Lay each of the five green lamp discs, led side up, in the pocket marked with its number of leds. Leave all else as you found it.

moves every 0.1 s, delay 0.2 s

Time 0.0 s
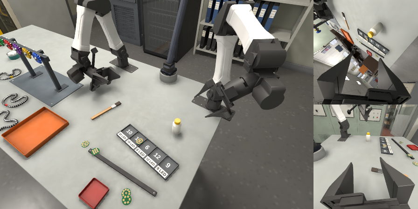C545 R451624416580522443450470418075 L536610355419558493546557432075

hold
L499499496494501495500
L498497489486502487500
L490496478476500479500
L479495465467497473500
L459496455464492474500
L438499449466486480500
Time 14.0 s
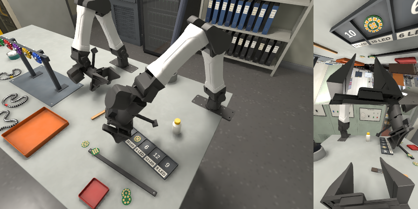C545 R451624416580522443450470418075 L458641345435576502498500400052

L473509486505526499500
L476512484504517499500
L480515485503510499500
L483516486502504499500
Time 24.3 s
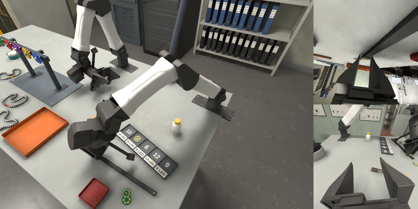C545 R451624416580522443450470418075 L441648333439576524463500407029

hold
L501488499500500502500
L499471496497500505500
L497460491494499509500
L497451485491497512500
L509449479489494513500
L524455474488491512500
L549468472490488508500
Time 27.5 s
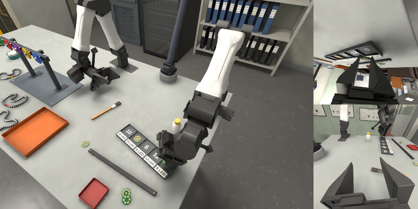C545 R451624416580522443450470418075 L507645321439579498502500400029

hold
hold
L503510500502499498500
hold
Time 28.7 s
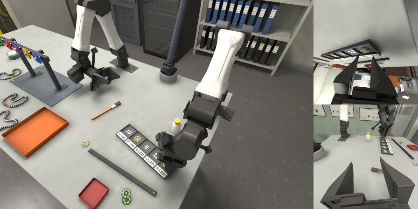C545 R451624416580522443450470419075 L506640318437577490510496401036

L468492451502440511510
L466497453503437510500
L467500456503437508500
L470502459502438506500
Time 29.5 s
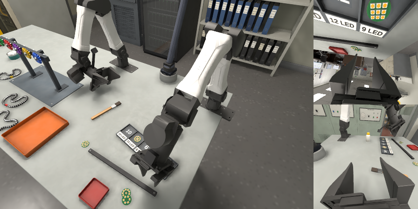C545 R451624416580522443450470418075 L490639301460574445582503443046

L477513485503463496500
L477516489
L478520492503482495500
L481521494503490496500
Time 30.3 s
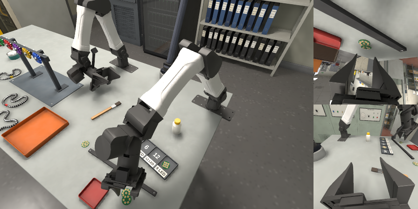C545 R451624416580522443450470418075 L476644293484575436598503479046

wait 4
L496509497499501499500
L497513494498500499500
L497518494499500499500
L498522495500500498500
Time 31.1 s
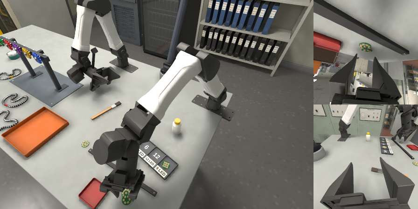C545 R451624416580522443450470418075 L475645292485576436598502479046

L501525498501500497500
L503526500502500495500
L503522501
hold
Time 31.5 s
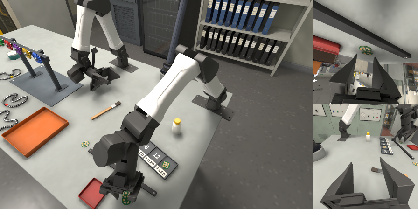C545 R451624416580522443450470418075 L475648292485576437598501479046

hold
L502517500501500497481
hold
L502517500
hold
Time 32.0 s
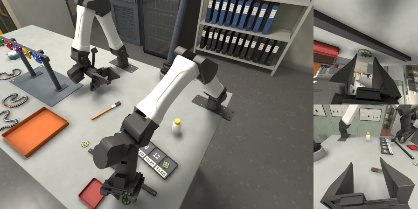C545 R451624416580522443450470418075 L475649292486576437598500479031

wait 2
L498493497498500501500
L495470495494501505500
L488456496491505509500
L481446499488510512500
L479441510485518514500
L480445524484525514500
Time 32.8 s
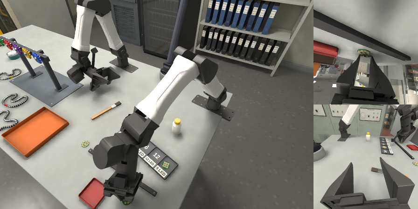C545 R451624416580522443450470419075 L475646292485575435598501478029

L486459547486531510500
L495476569488536506500
L507490585492537502500
L518498593495536500500
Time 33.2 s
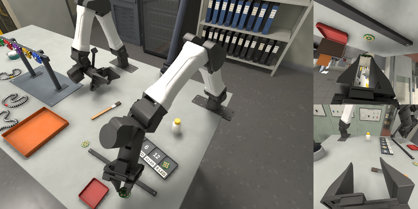C545 R451624416580522443450470418075 L474636298469567432593506464029

L524504589498532499500
L526508581500527498500
L523511566501521497500
L519514552502516497500
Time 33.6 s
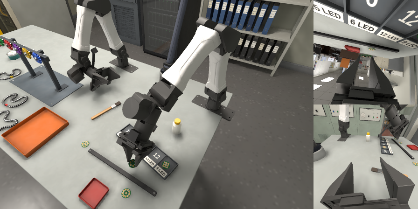C545 R451624416580522443450470419075 L481638323453567443579503439029

L514512537
L509507524501506499500
L504501514
L500496508
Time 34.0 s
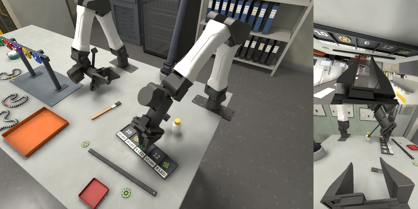C545 R451624416580522443450470418075 L487643337449571452570502429029

hold
hold
L499497504
hold
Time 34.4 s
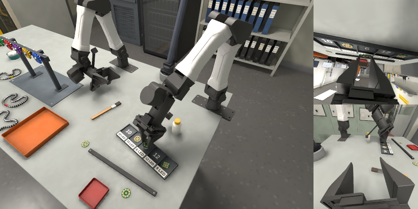C545 R451624416580522443450470418075 L488643339449572453569502428029

hold
L495502499
L492507495499501501500
L493513495500501500500
L496519498501501497500
L500523500503501495500
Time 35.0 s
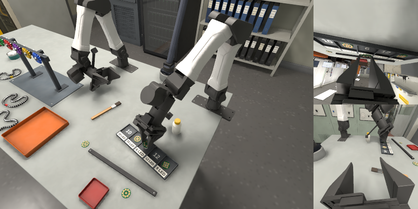C545 R451624416580522443450470418075 L488643339448571452569502428029

L501519502503501495506
L501513501
hold
hold
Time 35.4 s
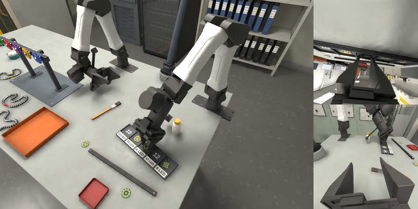C545 R451624416580522443450470418075 L488648339451574454569501428035

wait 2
L495491498498501503500
L491476495496501507500
L488477492497502504500
L486482488500503501500
L479484477502504499500
L474489467503505496500
L474499455505504494500
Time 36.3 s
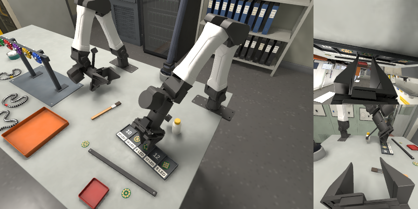C545 R451624416580522443450470418075 L486645338449573453569502428035

L479508449507504492511
L485513444507503491500
L489514440507502492500
L492513438506501494500
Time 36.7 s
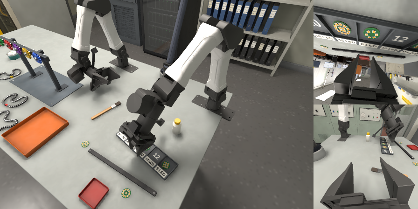C545 R451624416580522443450470418075 L477642325449573455568502427046

L494512441504500496500
L497512449503499497500
L500513459503499498500
L501513472502499498500
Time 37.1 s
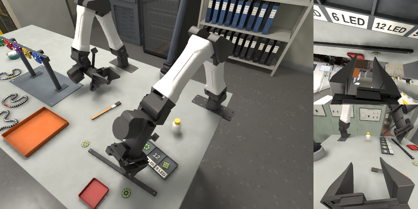C545 R451624416580522443450470418075 L474643307452576455569501428046

L501512483502499499500
hold
L500508496
hold
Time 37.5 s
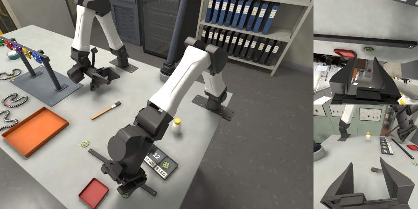C545 R451624416580522443450470418075 L474645298454576454571501430046

hold
hold
hold
hold
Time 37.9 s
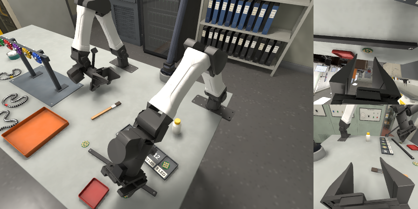C545 R451624416580522443450470418075 L474645298454576454571501430046

L498508493500496501500
L496512489498492502500
L496516490499493501500
L497520492500495500500
L500523496501497498500
L502524499503498497500
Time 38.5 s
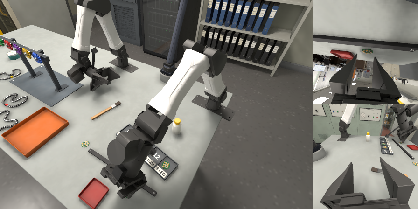C545 R451624416580522443450470418075 L473647297455576453573501432046

L502520500
L502518499
hold
L502518499
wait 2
L502518500502499497481
hold
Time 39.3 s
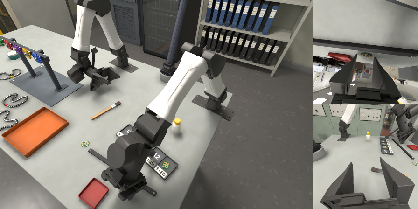C545 R451624416580522443450470419075 L473649297456576453574501432046

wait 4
L498494498498499502500
L495472496494499505500
L494460499492499507500
L492453504491499508500
L491451516491500509500
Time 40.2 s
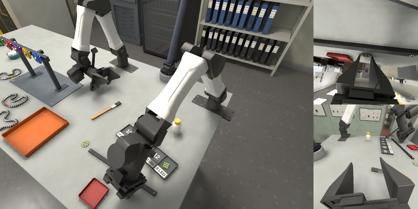C545 R451624416580522443450470419075 L473648296456576452574500433029

L489456529
L489470550496502506500
L491486569499503503500
L494495583502504501500
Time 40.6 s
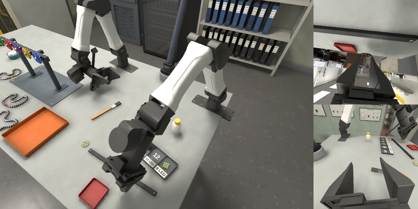C545 R451624416580522443450470418075 L472637302451570448573501432029

L498499590503504499500
L501498592504505498500
L503498590504505498500
L504502584504505496500
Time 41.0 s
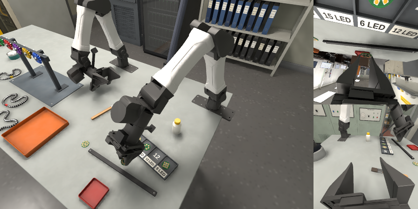C545 R451624416580522443450470418075 L470639326449573455568502427029

L506510577504505494500
L509523566505505490500
L511532553505505488500
L512529539504504489500
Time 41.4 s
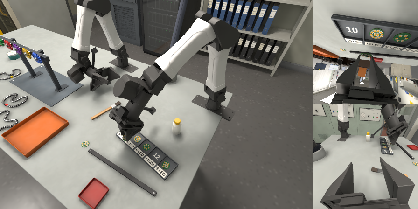C545 R451624416580522443450470419075 L468639348447576462561503421029

L510523526502503491500
hold
L508515509
L509514505501500495500
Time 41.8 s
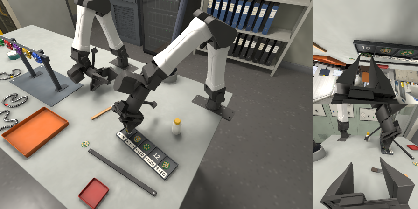C545 R451624416580522443450470419075 L469643357449579466557502418029

hold
L509512504
hold
hold
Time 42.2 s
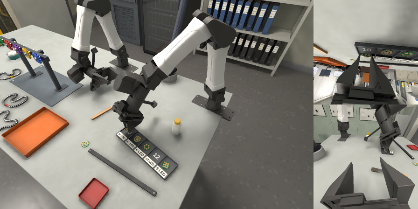C545 R451624416580522443450470419075 L469644358449579466557502418029

hold
L499509499500497499500
L492509495500496502500
L492512495500496501500
L494515496500497499500
L497516497500498498500
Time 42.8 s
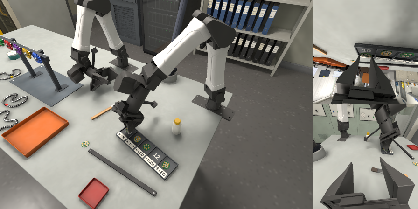C545 R451624416580522443450470418075 L469645357450580466558502418029

L500515498500499497506
L500512498
L500510498500499498500
hold
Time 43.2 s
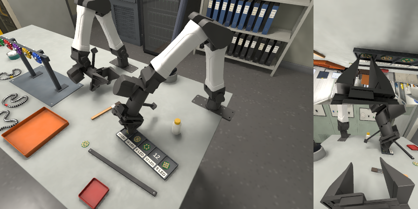C545 R451624416580522443450470419075 L469648357452581467558502419029

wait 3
L501510499
hold
hold
L496490497498499503500
L491472496497499508500
L485459495496502512500
L478451495495506513500
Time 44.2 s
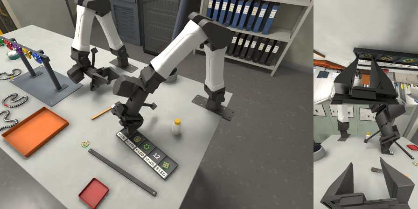C545 R451624416580522443450470419075 L469648357451581467558502419035

L472462494496511510500
L464481493498515503500
L454496491499518499500
L446509488500520495511
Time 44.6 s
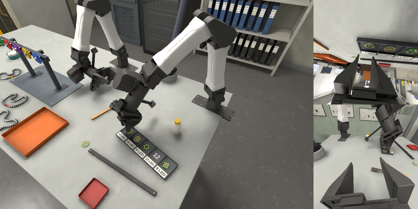C545 R451624416580522443450470419075 L464639356443575466555504416035

L442517484501520493500
L441517481502519494500
L442511479501516496500
L444508479501513499500
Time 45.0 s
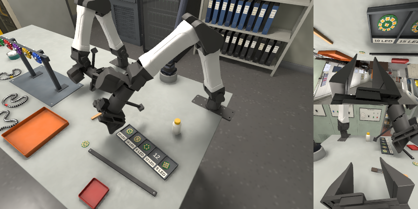C545 R451624416580522443450470418075 L448640352440575474542502409046

L453512481501510499500
L463518484501507498500
L475524488502504497500
L485525491
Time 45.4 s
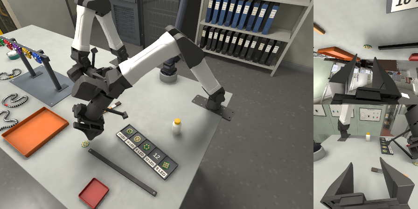C545 R451624416580522443450470419075 L431639346435573478533502406046

L493523494502501496500
L497518495
hold
L499508497
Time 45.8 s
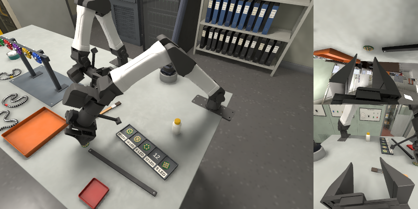C545 R451624416579522443450470419075 L427644344436574480532502405046

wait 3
L498511494500496500500
L495514491499493501500
L496519492499493500500
L497523494500495499500
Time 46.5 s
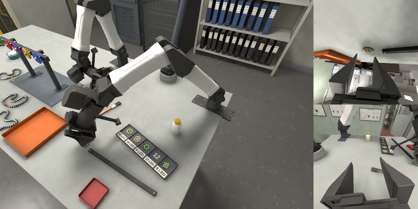C545 R451624416580522443450470419075 L427644344437574479533502406046

L501528497501497497500
L503529499501498495500
L504526499
hold
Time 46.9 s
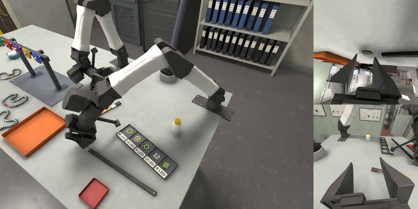C545 R451624416580522443450470419075 L427648343438575478536502407046

hold
L503520498501498497481
hold
hold
hold
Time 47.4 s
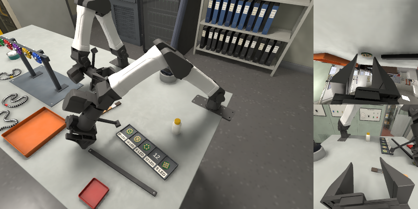C545 R451624416580522443450470419075 L427648343438575477536501407029

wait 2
L498493498499499502500
L495470497497500506500
L498462494496505510500
L505459490494511512500
L519458485494515513500
L535461479493517512500
L551469475493517510500
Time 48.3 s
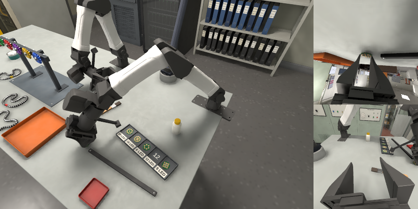C545 R451624416580522443450470419075 L429645342435573479532501405029

L565478475494517507500
L573485481495516504500
L578489487496517502500
L581492492498517500500
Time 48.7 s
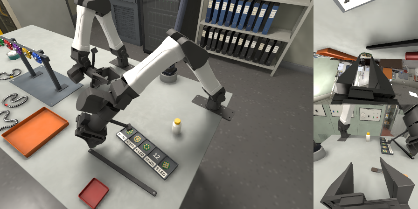C545 R451624416579522443450470419075 L443640336431570482524499403029

L583494497499516499500
L585496500500515499500
L587499505501513498500
L584502507502510497500
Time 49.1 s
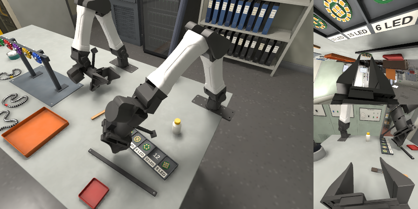C545 R451624416580522443450470418075 L465640331431571488515498401029

L576503508503507497500
L563504508504504497500
L549506508504501497500
L535512509506499497500
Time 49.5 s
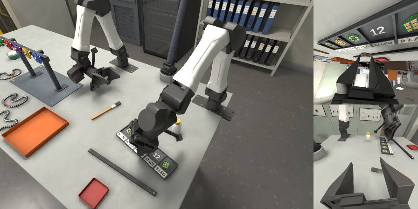C545 R451624416579522443450470419075 L488641330432573491511498401029

L523518510507498496500
L514517510
hold
L506511507
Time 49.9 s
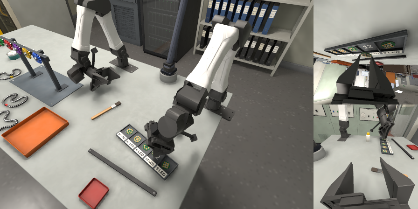C545 R451624416580522443450470418075 L497643330435576492513501401029

hold
hold
hold
hold
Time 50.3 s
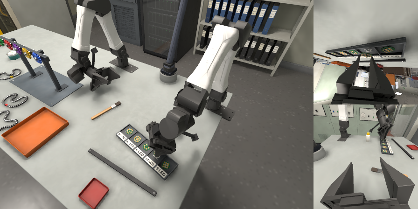C545 R451624416579522443450470419075 L498644331436576493513502401029

L498506495499501500500
L493506488495502501500
L494510489496502500500
L495513492498501500500
L498515495500501499500
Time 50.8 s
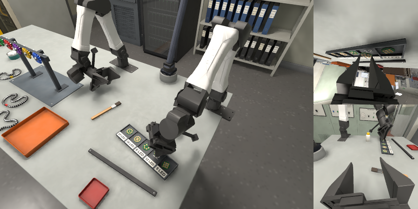C545 R451624416580522443450470418075 L498645331436576493512502401029

L500515499501500498507
L501513500
L501510500501500498500
hold
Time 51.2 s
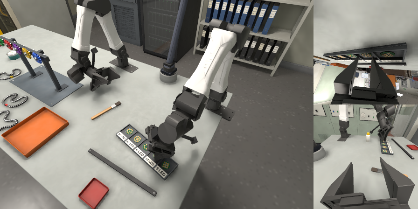C545 R451624416580522443450470419075 L497648330436577494512502401035

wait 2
L498490494496500502500
L496473492493499505500
L503466498494494503500
L512460507497488501500
L526459520501480497500
L541465535507473492500
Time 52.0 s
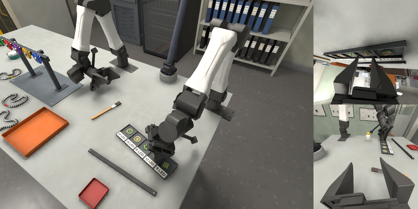C545 R451624416579522443450470419075 L497643330434575490513499401036

L551472545510471489500
L552475549511472489539
L541473539508477492500
L527474526504484495500
